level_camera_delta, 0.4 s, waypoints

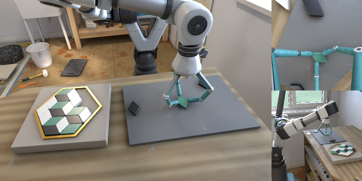R 136 460 475, 0 100 0, 16 0 -99, 36, tips 0 -23 166, 22 12 167, -22 12 167. Base. Camera 458, -3 63 77, 100 5 0

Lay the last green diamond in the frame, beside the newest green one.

R497490500500500500485t500505498i491495496m509495496 B500500500
